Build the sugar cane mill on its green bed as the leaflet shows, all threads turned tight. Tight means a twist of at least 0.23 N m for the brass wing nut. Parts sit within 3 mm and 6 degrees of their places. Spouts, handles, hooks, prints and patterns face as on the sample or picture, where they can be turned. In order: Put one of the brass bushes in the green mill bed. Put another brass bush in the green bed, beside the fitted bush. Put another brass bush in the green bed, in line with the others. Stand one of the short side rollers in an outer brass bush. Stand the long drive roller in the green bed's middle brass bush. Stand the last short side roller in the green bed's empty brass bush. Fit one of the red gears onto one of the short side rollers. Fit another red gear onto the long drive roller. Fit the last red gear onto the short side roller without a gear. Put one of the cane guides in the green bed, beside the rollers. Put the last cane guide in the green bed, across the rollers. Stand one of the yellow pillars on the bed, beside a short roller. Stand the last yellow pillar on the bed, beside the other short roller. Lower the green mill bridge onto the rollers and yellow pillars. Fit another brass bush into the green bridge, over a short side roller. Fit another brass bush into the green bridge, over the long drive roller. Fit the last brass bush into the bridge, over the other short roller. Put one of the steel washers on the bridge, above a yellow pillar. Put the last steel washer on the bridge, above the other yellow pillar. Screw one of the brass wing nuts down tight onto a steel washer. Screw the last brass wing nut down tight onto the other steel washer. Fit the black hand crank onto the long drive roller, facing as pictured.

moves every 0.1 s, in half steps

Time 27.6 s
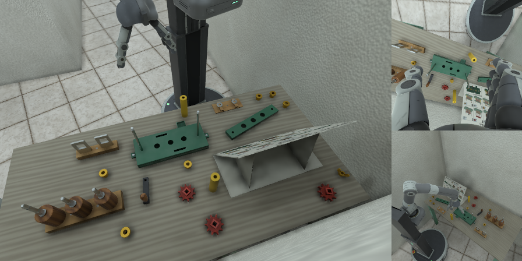C556 R458609401500600500583500556153t500408676i530590678m500590678r470590678e475488483

hold
Ri500503499r500503499
Ri500513494r500513494
Ri500520490r500520490
Ri500528483r500528483
Ri500522485r500522485
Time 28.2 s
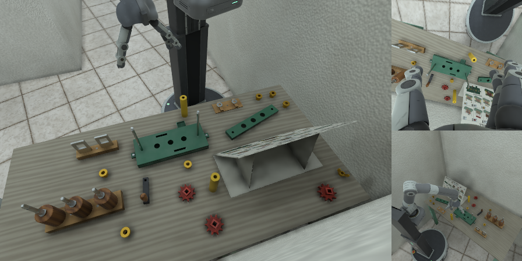C556 R458609401500600500583500555153t500407676i530615665m500590678r470615665e475488483

Ri500512491r500512491
Ri500506495r500506495
Ri500503497r500503497
Rt500501500m500499500
R504500494500502500500t500509500m500491500
R511500481500508500500t500512500m500488500
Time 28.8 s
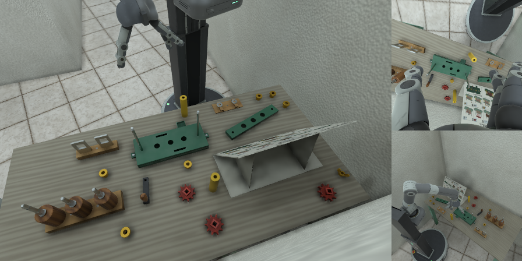C556 R459609400500600500584500555153t500410676i530621660m500587679r470621660e475488483

R519500463500516500500t500511499m500489499
R530500442500526500500t500509499m500490499
R539500425500538500500t500508500m500489500
R544500415500548500500t500507500m500488500
R546500413500556500500t500507500m500488500
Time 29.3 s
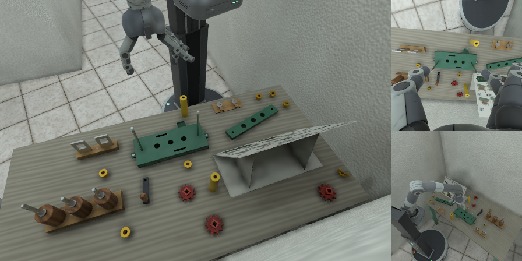C556 R466609386500600500595500532123t500424676i530621660m500570678r470621660e474493470

R546500413500560502500t500507500m500488500
R542502417498560502500t500507500m500488500
R541504423498560500500t500508500m500488500
R537512429498562500500t500509500m500488498e512536441
R534524434498560500500t500509499m500488492
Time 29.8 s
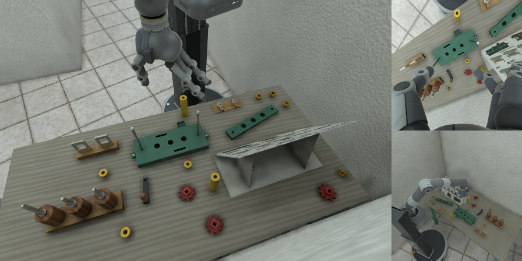C556 R479610361500600501595501469092t500435676i530621660m500550678r470621660e478502451

R532536438498560500500t500510499m500488487
R528544444498562500500t500510500m500487485
R527554452498562500500t500510500m500489489
R521560458498560500500t500510497m500491495
R516566465498560500500t500512491m500498499
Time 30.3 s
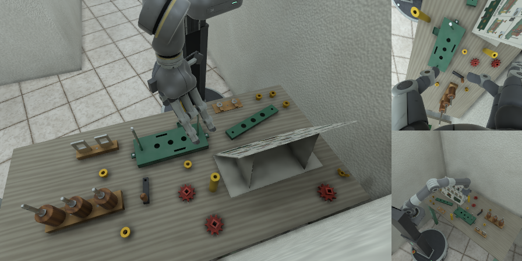C556 R486622347500600501566501425061t500447676i530621660m500532661r470621660e484514436

R514570471498562500500t500512486m500497500
R512572475498562500500t500512485
R511574479498560500500t500511490
R509578481498560500500t500508495
R507582485498562500500t500498504i500503497m500496499r500503497e510548467
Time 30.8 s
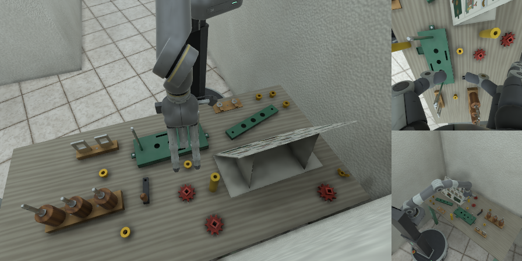C556 R490644339500600501507501400037t500467658i530621660m500528660r470621660e490527425

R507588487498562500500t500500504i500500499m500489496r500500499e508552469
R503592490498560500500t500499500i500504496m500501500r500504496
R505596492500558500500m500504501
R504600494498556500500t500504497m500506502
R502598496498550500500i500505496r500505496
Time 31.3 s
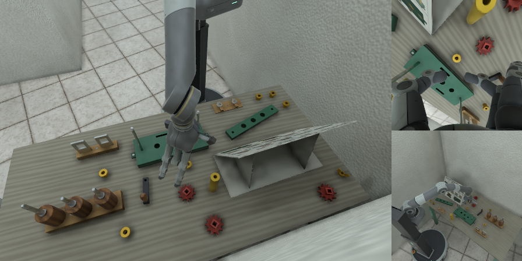C556 R492667336500600502456501410036t500467659i530620661m500526660r470620661e494544416

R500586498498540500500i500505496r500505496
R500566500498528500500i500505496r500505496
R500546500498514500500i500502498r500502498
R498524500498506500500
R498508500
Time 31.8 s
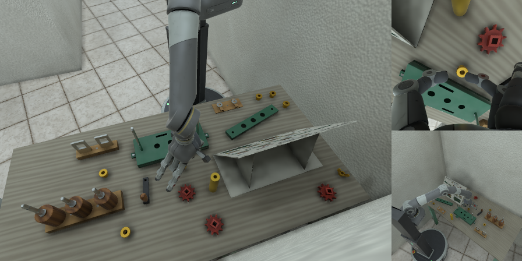C556 R492686336500600501433501426034t500470658i530624657m500527660r470624657e496555412

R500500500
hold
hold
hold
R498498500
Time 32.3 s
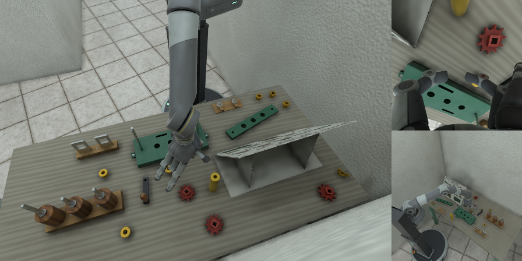C556 R492686336500600500433500426034t500470658i530625657m500527660r470625657e496555412

R490496499500498500500
R480492495500494500500
R463486490500486500500
R451484485500482500500
R451492487500482500500
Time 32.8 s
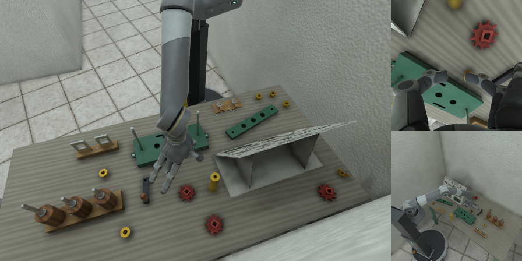C556 R484684334500600500440500420034t500470658i530625657m500527660r470625657e491556413

R459502491500484500500
R478512494500490500500
R490516497
R498514500
R500504498500500500500
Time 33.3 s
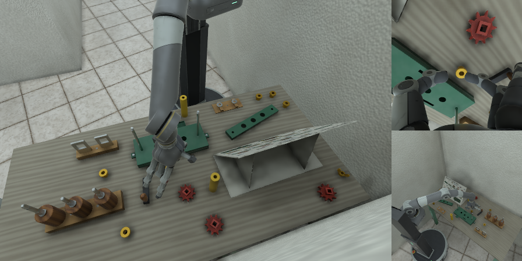C556 R478686332500600500446501416034t500470658i530625657m500527660r470625657e488561413

hold
R500500502
hold
hold
hold
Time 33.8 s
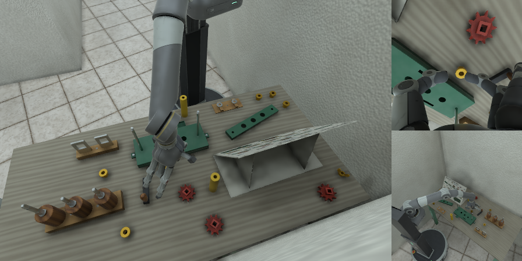C556 R478686332500600501446501416034t500470658i530625657m500527660r470625657e488561413

R500492500500508500500
R498486500500518500500
R496480498500530500500
R490478497500544500500
R482486497500552500500
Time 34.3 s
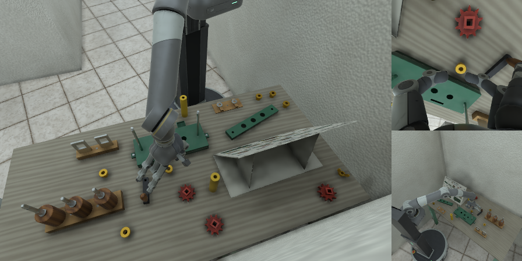C556 R477682332501600500425501434034t500470658i530625657m500527660r470625657e489559413

R478496498500554500500e494504500
R480508497500552500500
R486518497500546500500
R492522499500530500500
R498518500500514500500
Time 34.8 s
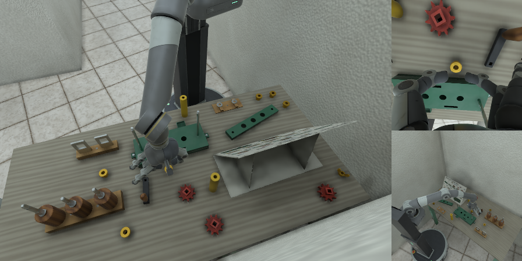C556 R473686331501600500405501469034t500470658i530625657m500527660r470625657e489563412

R500510500500506500500
hold
hold
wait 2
R500508502
R500516502
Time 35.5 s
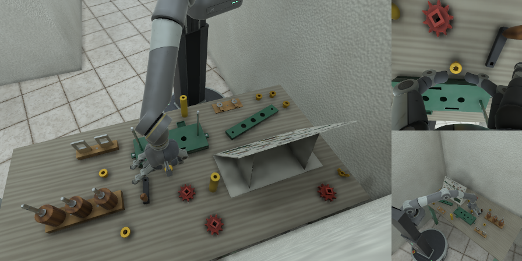C556 R473687331501600500405501470034t500470658i530625657m500527660r470625657e489564412

R502526502498498502500
R502530500
R500528500500500500500
R498518500t500504500m500496500
R500510500t500512500m500488500
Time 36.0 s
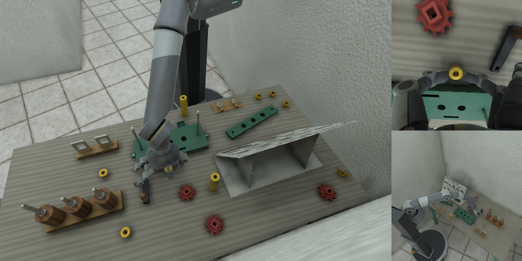C556 R473693331500600500405500469034t500470658i530625657m500527660r470625657e489570412

R500504500
Rt500500499i500499501m500499499r500499501
Rt500500497i500494505m500496496r500494505
Rt500502496i500493506m500492494r500493506
Ri500493506m500493496r500493506
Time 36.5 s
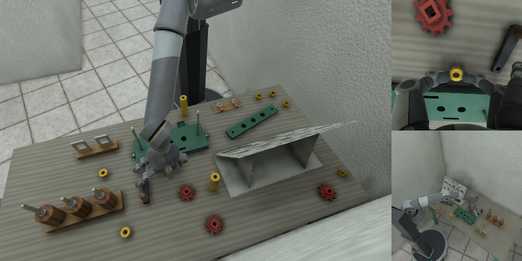C556 R473694331500600500405500469024t500474658i530622660m500522660r470622660e489570412

Rt500507498i500492506m500491497r500492506
Ri500492506r500492506
Rt500507497i500492506r500492506
R502498500t500507497i500492505r500492505
Ri500492505m500490495r500492505
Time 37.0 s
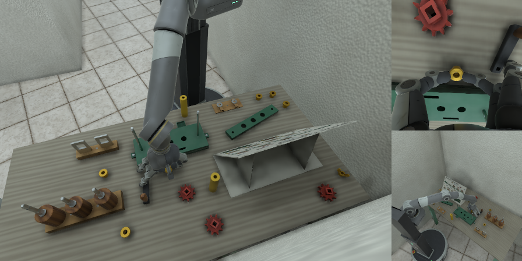C556 R473694331500600500405500469024t500475658i530610669m500522660r470609669e489570412

hold
Ri500493504r500494503
hold
R500492502
R500478502500498500500i500495503r500496502
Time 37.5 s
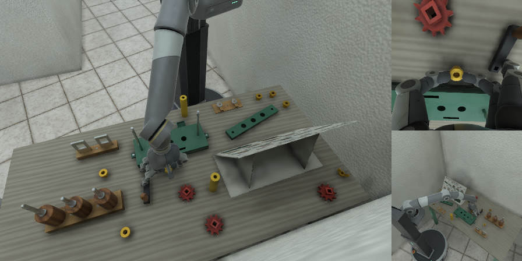C556 R473694331500600500405500470023t500475658i530603672m500522660r470600674e489569412

R496462506500484500500
R491448515500466500500i500497501r500496502
R486448525502452498500
R480458535502442500500
R475472544502438500500i500497501r500498500
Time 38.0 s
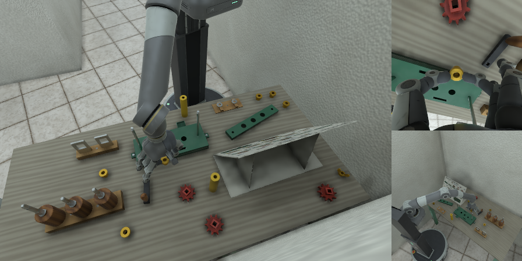C556 R470683335500600500417500444023t500475658i530598675m500522660r470596676e485554415

R475480546502436500500
R475488548500436500500e458462525
R475492548500436500500e456466527
R473496550502440500500e458472527
R471498550502444500500
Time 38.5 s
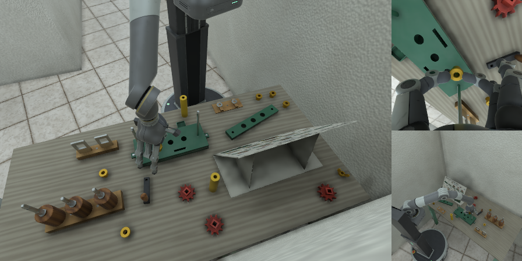C556 R463679350500600500471500404023t500475658i530596676m500522660r470594676e474543422

R475506544502454500500
R484512529500470500500
R493514517500486500500
R498508506502496500500
hold
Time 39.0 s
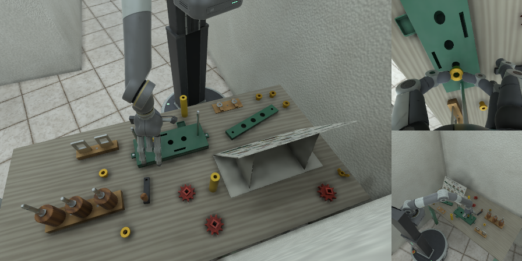C556 R459681357500600500496500400023t500475658i530596676m500522660r470594676e469542425

hold
hold
R500502502t500510495i500501499m500484492r500503499
R500506502t500514493m500479488r500502499
Ri500500501m500478488r500501500
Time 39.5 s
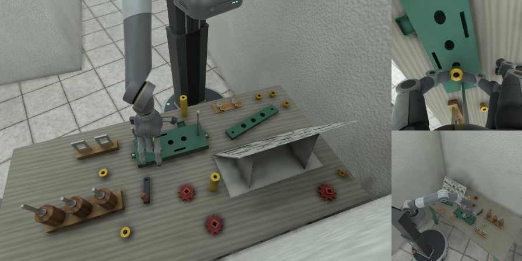C556 R459682357500600501496501400023t500475658i530596675m500522660r470596675e469542425

Rt500515492i500499501r500499501
Rm500477488
hold
hold
R500508500500500502500
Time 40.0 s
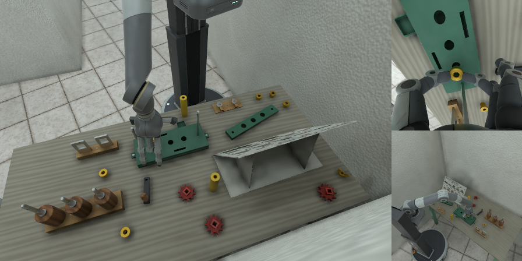C556 R459682357500600501496501400023t500475659i530595676m500521661r470595676e469542425

R502518500
R504520500502500502500
R500518500
R500520502
R500522502
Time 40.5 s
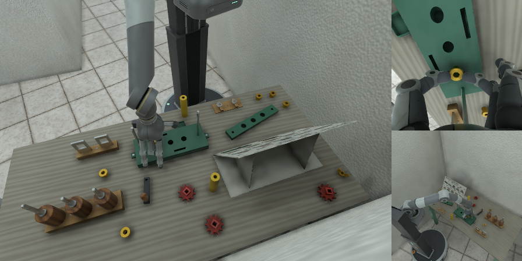C556 R459688357498600501496501400023t500475659i530595676m500521661r470595676e470546423

R500528500
R500536502
R500538502
R502534502
R502528502
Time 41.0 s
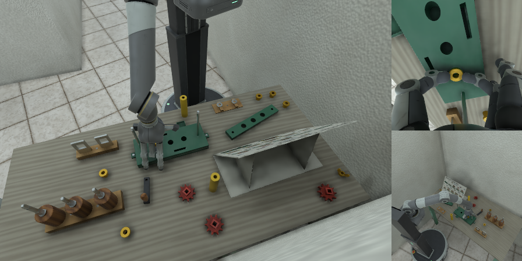C556 R459692357498600501496501400024t500474658i530595676m500521659r470595676e470550422

hold
R502512502
R500500502
R500496504
R502494502
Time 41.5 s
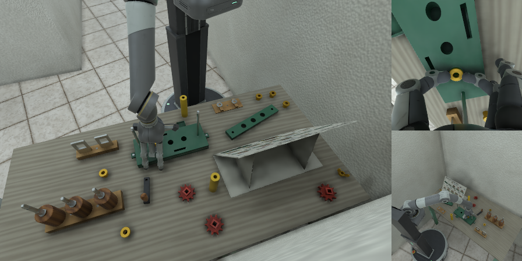C556 R459692357498600501496501400023t500475659i530595676m500521660r470595676e470549422

R502498502
R502500502
R502502502
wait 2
Rt500508496m500488494
R502498502t500499500m500499500
R502486502t500498500m500501500
R502472502t500497500m500503500
R501462508t500495500m500504500
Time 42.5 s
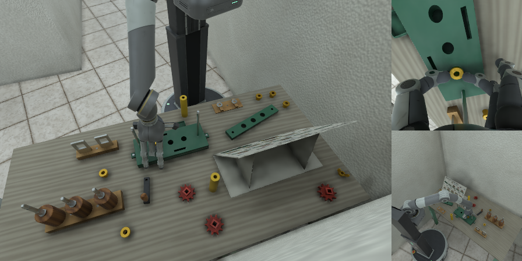C556 R459689357498600501496501400025t500474659i530595676m500522661r470595676e470547423

R503460518t500495500i500514492m500506500r500514492
R507464542i500517491r500519489
R513468569t500499499i500520488m500502499r500523485
R518474589i500516489r500517488
R521480597i500512490r500511492
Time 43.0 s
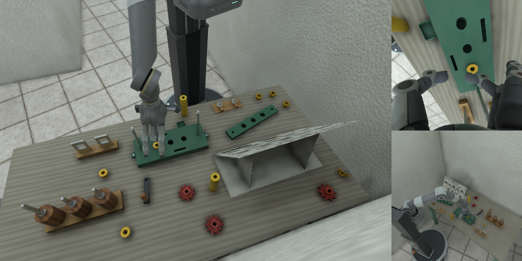C556 R462679371498600501496501400034t500470658i530616664m500527660r470618662e471531429

R519484595i500508493r500506495e500444536
R516486583e500454532
R512490561r500501499
R507494540r500503497
R503498518
